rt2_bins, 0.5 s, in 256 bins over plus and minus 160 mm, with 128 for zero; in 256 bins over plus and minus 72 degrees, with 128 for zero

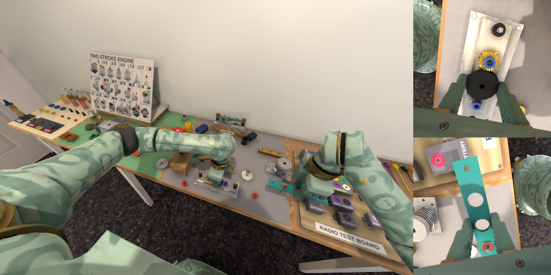R 439 -182 125, 0 1 -100, -100 0 0, 27. L 435 82 34, 0 0 -100, 100 0 0, 45. Base. Head 20 45. Camera 157 28 561, 66 24 -71, 34 -94 0

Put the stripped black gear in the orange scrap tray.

0 128 128 128 128 128 128 255 128 128 145 128 128 128 173 128 128 128 128 128
